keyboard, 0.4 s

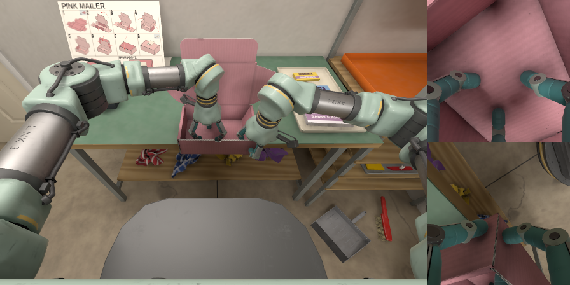R 123 496 365, -9 99 13, -89 -2 -47, 18, tips 0 -23 142, 8 8 137, -11 13 140. L -19 510 435, 1 100 1, 5 -1 100, 55, tips 0 38 145, 28 -17 144, -31 -18 145. Base. Head 0 52. Camera 526, 0 79 61, 100 0 0

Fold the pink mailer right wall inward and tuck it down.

R> d3 r1 s2 i4 q2 j2 x16 middle 1 -1 -2 L> z10 thumb 0 3 0 index 4 -2 1 middle -3 -2 1
